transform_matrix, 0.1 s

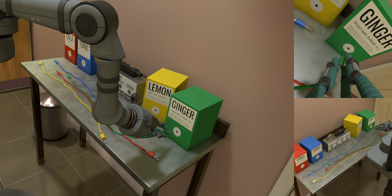R 511 -459 86, 84 -5 -54, 54 -4 84, 19. Camera -81 -893 605, 65 59 -47, 72 -68 15
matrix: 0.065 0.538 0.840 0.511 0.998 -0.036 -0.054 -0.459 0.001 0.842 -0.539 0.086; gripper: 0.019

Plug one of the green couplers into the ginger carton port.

matrix: 0.001 0.502 0.865 0.519 1.000 0.001 -0.002 -0.467 -0.002 0.865 -0.502 0.072; gripper: 0.010
